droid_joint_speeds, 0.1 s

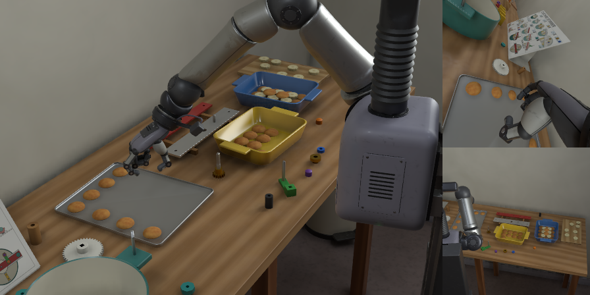R joints 147 -12 2 103 72 -26 -89, 535 -33 104, -1 -1 -100, 80 61 -1, 25, tips 14 14 91, 14 65 91, 6 37 62, -8 34 56. Torso joints 747. Base. Camera 17 1021 822, 27 -83 -49, -95 -30 -3

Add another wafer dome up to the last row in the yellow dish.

[-0.50, 0.11, 0.32, -0.46, -0.49, 0.38, 0.34, 0.69, 0.000, 0.000, 0.000, 0.000, 0.000, 0.000, 0.000, 0.000, 0.000, 0.000, 0.000, 0.000, 0.002, 0.000, 0.000, 0.00]
